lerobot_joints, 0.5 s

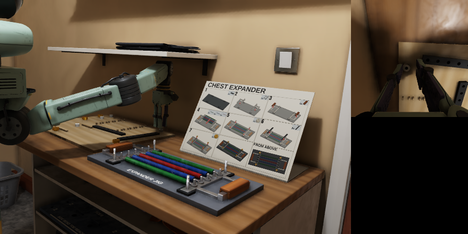R joints 34 107 -89 60 -75 100 118, 857 -32 55, -1 0 -100, -100 0 1, 32. Torso joints 557. Base. Camera -178 -998 354, 75 64 -19, 66 -75 5
{"j1.pos": 34.2, "j2.pos": 107.3, "j3.pos": -88.8, "j4.pos": 60.2, "j5.pos": -75.3, "j6.pos": 100.0, "j7.pos": 117.6, "grip.pos": 27, "t1.pos": 556.8, "forward.pos": 0.0, "left.pos": 0.0, "turn_left.pos": 0.0}

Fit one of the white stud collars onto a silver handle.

{"j1.pos": 32.7, "j2.pos": 106.8, "j3.pos": -89.4, "j4.pos": 59.0, "j5.pos": -75.9, "j6.pos": 99.3, "j7.pos": 117.7, "grip.pos": 27, "t1.pos": 556.8, "forward.pos": 0.0, "left.pos": 0.0, "turn_left.pos": 0.0}
